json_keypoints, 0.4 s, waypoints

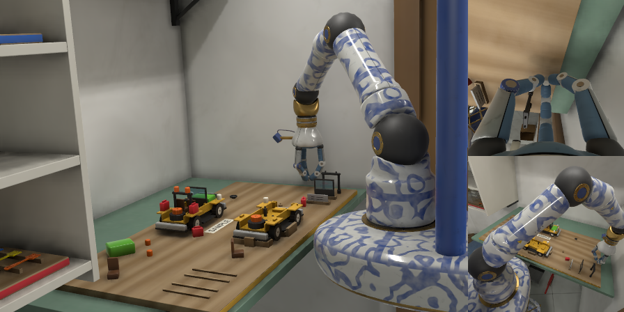R 418 -405 55, 1 0 -100, -35 -94 -1, 7, tips 0 -12 146, 11 6 146, -9 5 146. Base. Camera -203 1212 471, 46 -86 -20, -89 -46 -6
{"arm": {"points": [417.3, -405.3, 175.2, 422.8, -392.0, 55.3, 413.3, -417.8, 55.1], "thumb": [0.0, -11.7, 145.8], "index": [11.1, 6.4, 145.6], "middle": [-9.4, 5.2, 146.3]}, "base": [0.0, 0.0, 0.000]}

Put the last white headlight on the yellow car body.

{"arm": {"points": [398.2, -339.5, 219.0, 401.9, -330.6, 99.0, 394.8, -349.3, 99.1], "thumb": [0.0, -4.0, 141.7], "index": [2.1, 1.4, 140.8], "middle": [0.5, -0.7, 140.9]}, "base": [0.1, 0.1, 0.000]}
